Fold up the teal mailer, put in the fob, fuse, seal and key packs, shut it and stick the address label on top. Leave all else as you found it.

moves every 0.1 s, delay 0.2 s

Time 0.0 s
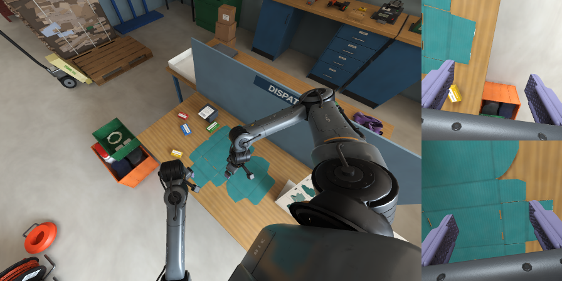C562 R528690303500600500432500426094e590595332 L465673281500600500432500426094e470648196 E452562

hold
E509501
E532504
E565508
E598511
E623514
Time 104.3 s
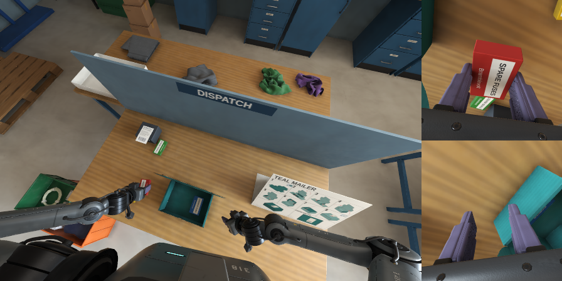C569 R518702223468594511414476455044e619618205 L407702259503594534401500510049e348582227 E510569

L563501481500502500500
L564501484
L564501484e553568457
L564501483
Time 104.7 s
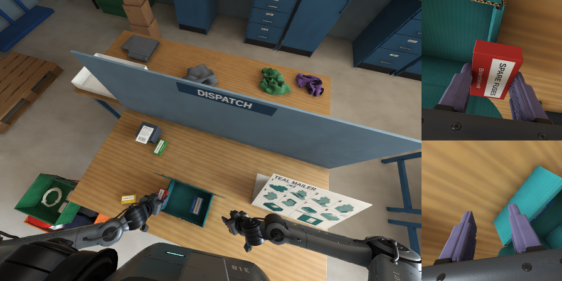C569 R518702223468594511414476455044e619618205 L432702246511594533405500531049e355604210 E510569

L562504483
L559510483
L548520487
L526532494
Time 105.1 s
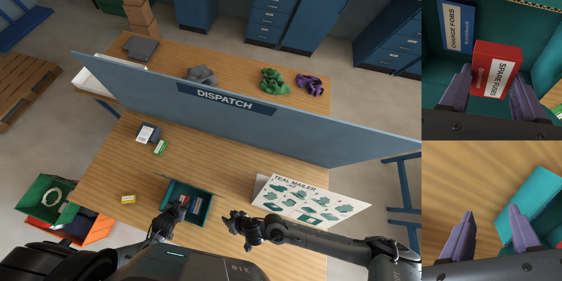C569 R518703223468594511414476455044e618618205 L463703238511594532405501531049e382632192 E510569

L507538498
L499533500
L498524500
L499512500
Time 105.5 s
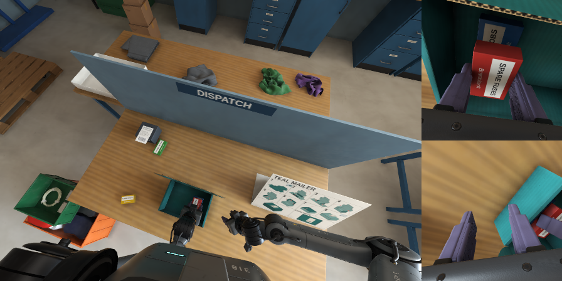C569 R519703223468594511414476455044e618618205 L476714234510594533405500531049e397640189 E510569

hold
hold
hold
L500500500500500500515
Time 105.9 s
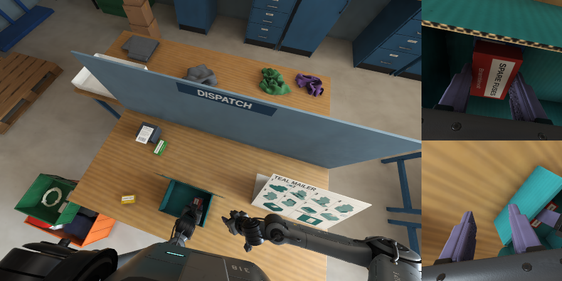C569 R518703223468594511414476455044e619618205 L476722234511594533405500531049e396640189 E510569

hold
hold
hold
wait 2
L500495500
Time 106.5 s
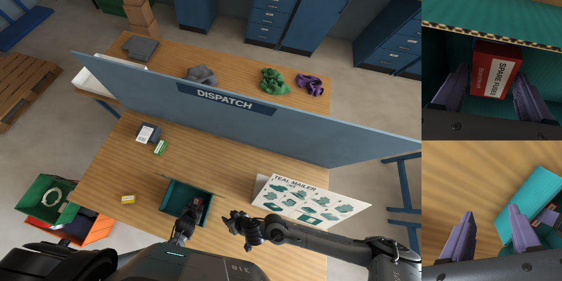C569 R518703223468594511414476455044e619618205 L476722234511594532405500531064e396640189 E510569

L500485500e497500503
L496471501
L487455504
L472455507
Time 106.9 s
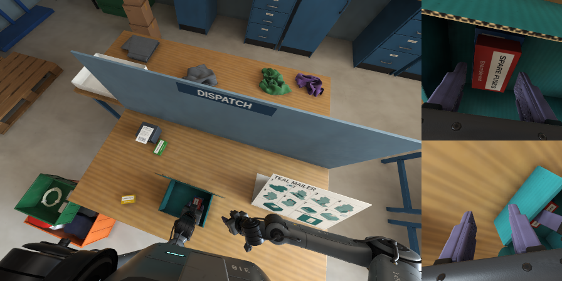C569 R518702223468594511414476455044e619618205 L476717234511594532405500531064e396640190 E510569

L452474513
L436492518
L431498519e424439541
L433499518500500500509
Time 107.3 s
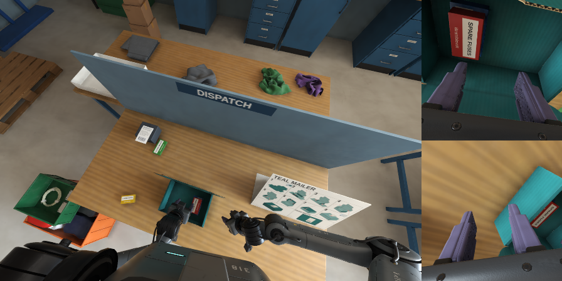C569 R519702223468594511414476455044e618618205 L461703239511594532405500531064e383633192 E510569

L434499518
L433499519
L435499525499501500500
L443499536
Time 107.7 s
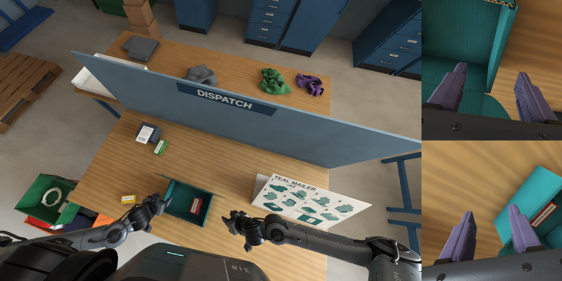C569 R518702223468594511414476455044e619618205 L431702247510594533405500531064e355605210 E510569

L459500551500502500500
L474501562500503500500
L481502567500503500500
L486504568499503500500
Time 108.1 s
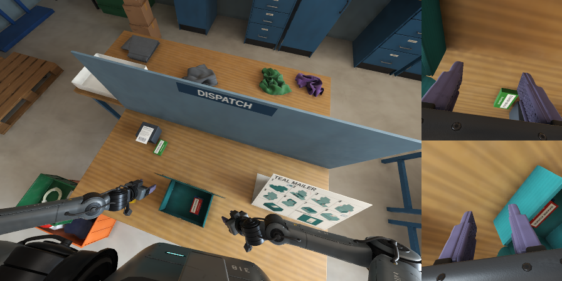C569 R518702223468594511414476455044e619618205 L410702265511594533406500534073e348582228 E510569

L494509567499503500500
L501513566500502500500
L504516561500502500500
L504519551500503500500
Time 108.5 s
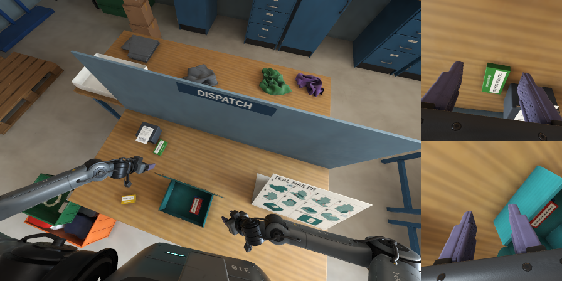C569 R518702223468594511414476455044e619618205 L405705295513594532407500538073e351591230 E510569

L503525532
L502526514500501501500
L500516503
L499505500
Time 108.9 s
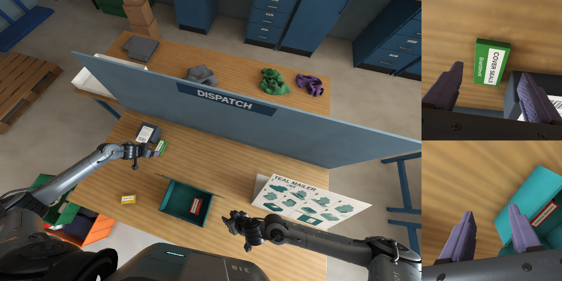C569 R518702223468594511414476455044e619618205 L407715314514594531409501541073e361611236 E510569

L499500500
hold
L502504502
L504515508500497500500
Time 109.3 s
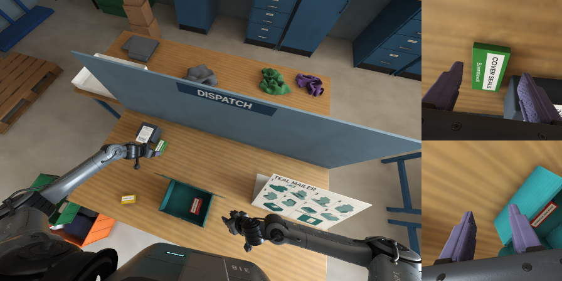C569 R518702223468594511414476455044e619618205 L407717315514594531409500541073e363614236 E510569

L507524513500496500500
L507525512500497500500
L504520508
L500511504
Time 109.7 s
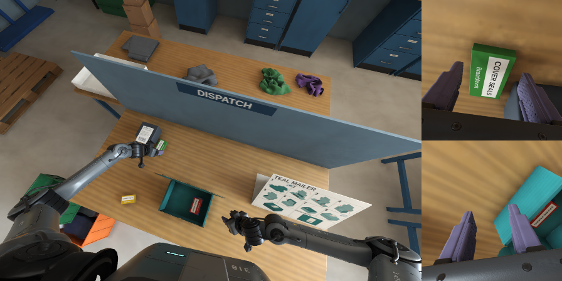C569 R518702223468594511414476455044e618618205 L409724319513594531407500537073e368619238 E510569

hold
L500500500
L501500499500500500460
L500500499500500500460
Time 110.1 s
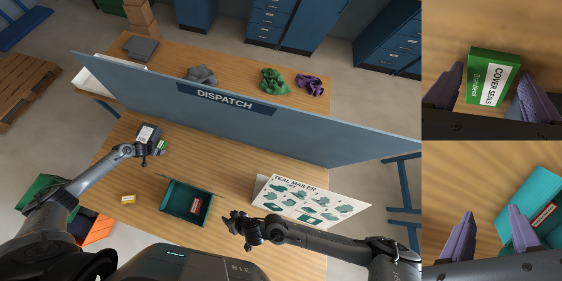C569 R518702223468594511414476455044e619618205 L409728320512594532407500537073e372623240 E510569

L500500500500500500460
L500500500500500500460
L500500500500500500460
L500500500500500500490
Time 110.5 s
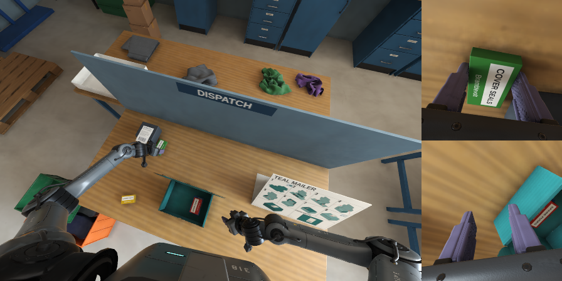C569 R518702223468594511414476455044e619618205 L409728320512594532407500537055e372623240 E510569

L500498500500500500490
L500490500500500500490e493492502
L499479500e489487501
L499467501
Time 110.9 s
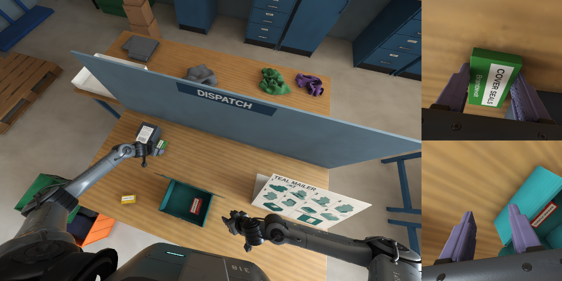C569 R518702223468594511414476455044e619618205 L409728320512594532407500537053e372623240 E510569

L500466500
L500480500
L500494500
hold
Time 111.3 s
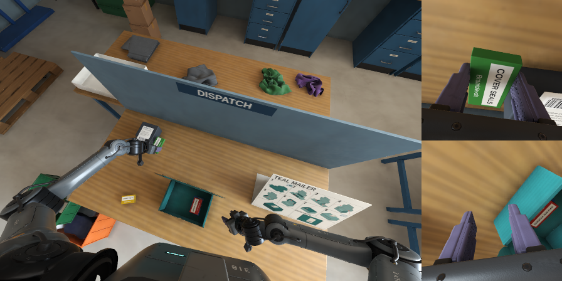C569 R518703223468594511414476455044e619618205 L409715320512594532407500537053e366616240 E510569

hold
hold
hold
L499482483
L496467464500499500500
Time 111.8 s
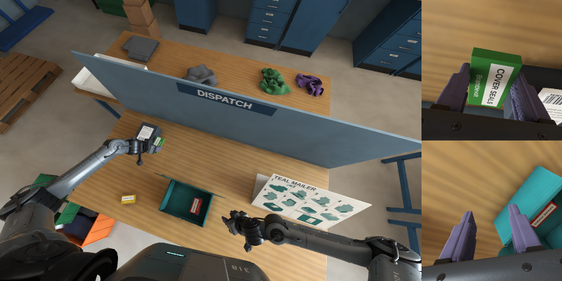C569 R518703223468594511414476455044e619618205 L409715320512594532407500537053e366615240 E510569

L493473447500498500500
L495486438
L498493433
L499494432500499500500
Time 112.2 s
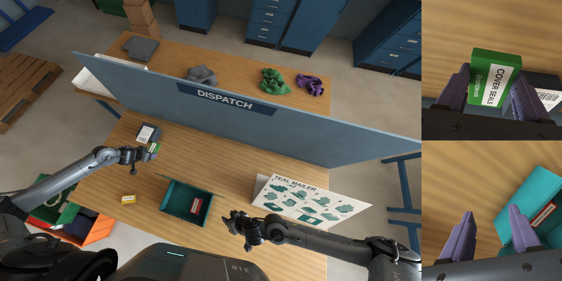C569 R518703223468594511414476455044e619618205 L407704303511594532406499535053e356603233 E510569

L506496433500498500500
L514499434
L519500435500499499500
L523500439500498499500
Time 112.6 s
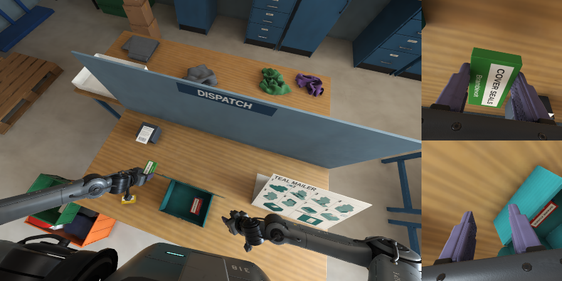C569 R518703223468594511414476455044e619618205 L409702273511594532406499533053e349584229 E510569

L537501452e505532472
L554502466
L563502476
L563504480
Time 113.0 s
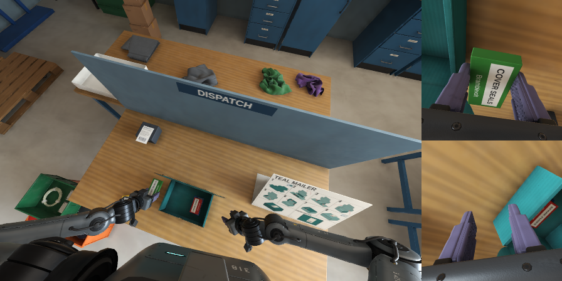C569 R518702222468594511414476455044e619618205 L422702250511594532405500532053e349588222 E510569

L554517484
L541532488
L523542494
L507544498
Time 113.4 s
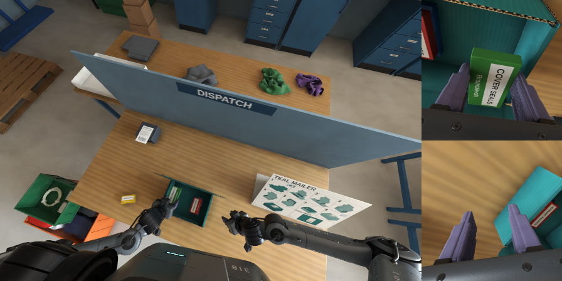C569 R518702223468594511414476455044e618618205 L447708241511594532405501531053e363616201 E510569

L499538500
L499528500e507508504
L500515500
hold
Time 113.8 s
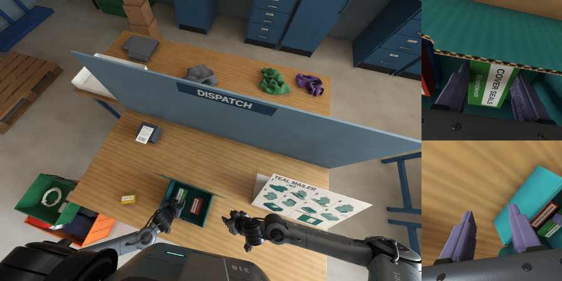C569 R518702223468594511414476455044e619618205 L451724240511594533405500531053e374627197 E510569

hold
hold
L499500500500500500516
hold
hold
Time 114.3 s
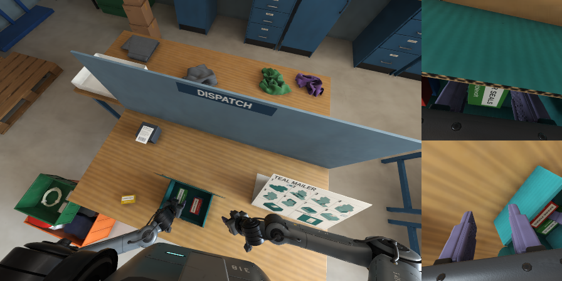C569 R518702223468594511414476455044e619618205 L451728240511594532405500532053e375628198 E510569

hold
hold
hold
L500493500
L500482500
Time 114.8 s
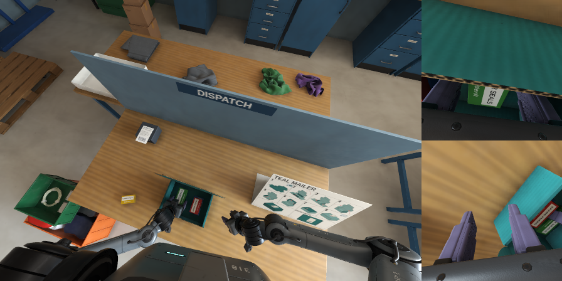C569 R518702223468594511414476455044e619618205 L451728240511594532405500531069e374628198 E510569

L500466500
L499448501
L484448505
L461464511500500501500
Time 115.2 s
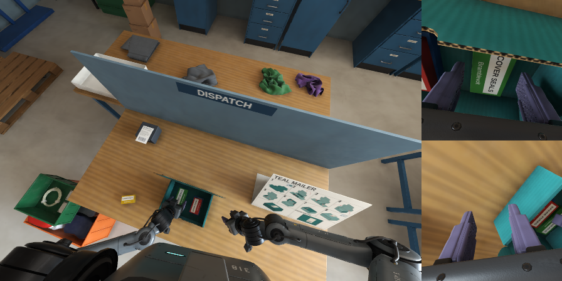C569 R518702223468594511414476455044e619618205 L451719240511594532405501532069e372625198 E510569

L444481518
L437492520
L437498517500503500504
L440500512500509500500
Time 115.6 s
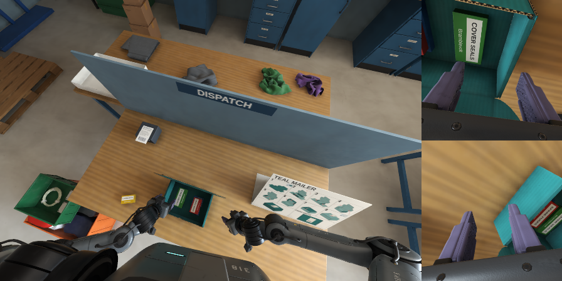C569 R518702223468594511414476455044e619618205 L436703245510594532405500532069e356606207 E510569

L445502506500517500500
L452504498500526500500
L457506492499532500500
L458507491499534500500
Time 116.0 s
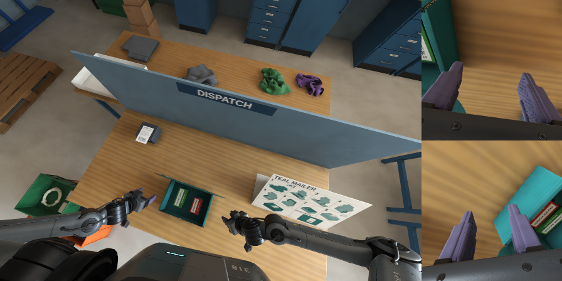C569 R518702223468594511414476455044e619618205 L413702250514594532409499541073e348579227 E510569

L457507491500534500500
L457506490500533500500
L458509490500531500500
L458516491500529500500
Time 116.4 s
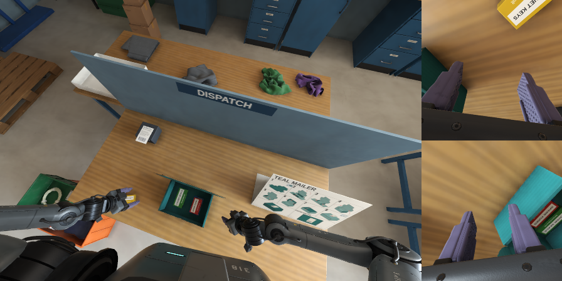C569 R518702223468594511414476455044e619618205 L391705247528594519443500582073e349568237 E510569

L463522491500523500500
L471524493500515500500
L481519495499508500500
L492509498
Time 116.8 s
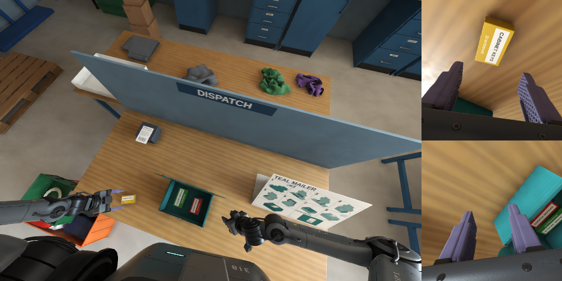C569 R518702223468594511414476455044e619618205 L373712243534594506483500598073e348570235 E510569

hold
hold
hold
hold
